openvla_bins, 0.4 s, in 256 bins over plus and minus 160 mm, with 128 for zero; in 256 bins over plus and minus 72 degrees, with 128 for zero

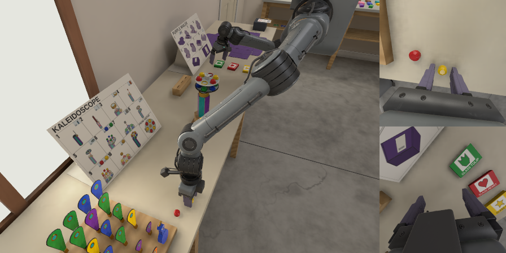R 182 -431 1500, -10 63 77, 84 -36 41, 94. L 4 261 844, 1 74 67, 38 -62 68, 38. Base. Camera 778, -1 -74 -67

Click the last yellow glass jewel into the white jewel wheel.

128 128 128 128 128 128 255 127 128 128 128 128 128 1 128 128 128
